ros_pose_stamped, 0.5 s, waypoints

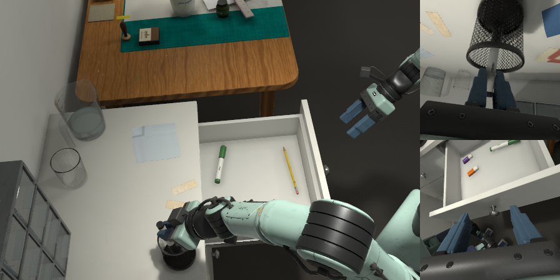R 263 -240 193, 35 66 -67, 67 -67 -31, 66. L 396 333 267, 64 23 -73, -34 94 0, 16. Camera -64 596 1272, 44 -41 -80, -75 -66 -7
right_pose: {position: {x: 0.2627, y: -0.2404, z: 0.1932}, orientation: {x: -0.865, y: -0.294, z: -0.295, w: 0.279}}
right_gripper: {position: 0.0659}
left_pose: {position: {x: 0.3961, y: 0.3335, z: 0.2669}, orientation: {x: -0.160, y: 0.916, z: 0.062, w: 0.362}}
left_gripper: {position: 0.0157}

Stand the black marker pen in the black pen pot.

right_pose: {position: {x: 0.2626, y: -0.2406, z: 0.1931}, orientation: {x: -0.865, y: -0.294, z: -0.295, w: 0.279}}
left_pose: {position: {x: 0.3961, y: 0.3336, z: 0.2623}, orientation: {x: -0.160, y: 0.916, z: 0.062, w: 0.362}}
left_gripper: {position: 0.0000}
